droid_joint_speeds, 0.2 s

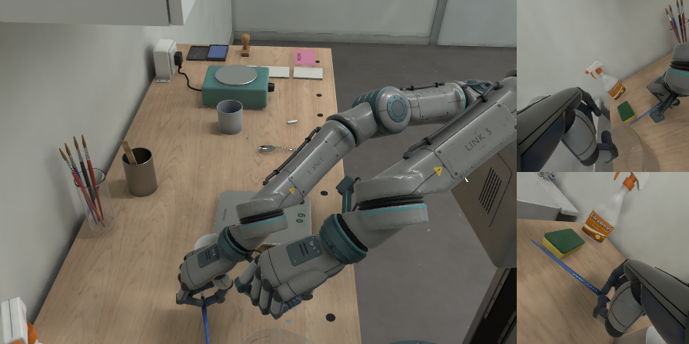R joints 109 -19 46 39 96 56 -144, 691 156 55, 5 1 -100, 99 14 5, 0, tips 18 38 104, 20 54 103, 7 33 70, -8 28 64, -17 31 56. L joints 169 -15 -24 106 57 -35 -32, 579 296 244, 16 3 -99, -98 -13 -17, 14, tips 18 -25 104, 17 -71 105, 6 -36 86, -8 -32 78, -18 -32 71. Torso joints 753. Camera 631 704 811, -6 -77 -63, -100 8 0

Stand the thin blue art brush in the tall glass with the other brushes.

[0.09, -0.02, -0.12, 0.02, -0.14, -0.04, -0.11, 1.00, 0.000, 0.000, 0.000, 0.000, 0.000, 0.000, 0.000, 0.000, 0.000, 0.000, 0.000, 0.000, 0.000, 0.000, 0.000, 0.00, 0.00, 0.00, 0.00, 0.00, 0.00, 0.00, 0.85, 0.000, 0.000, 0.000, 0.000, 0.000, 0.000, 0.000, 0.000, 0.000, 0.000, 0.000, 0.000, 0.000, 0.000, 0.000, 0.000]
